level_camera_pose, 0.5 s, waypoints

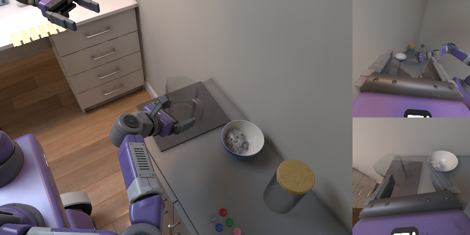R 7 724 553, 61 49 62, 71 0 -70, 94. L -269 506 742, 87 7 -48, -48 -2 -87, 94. Camera 1723, 0 80 59, 100 0 0
R502681388561549562571500430094 L433627436587507452452498413094

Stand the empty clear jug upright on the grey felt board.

R501680387561549562571500430094
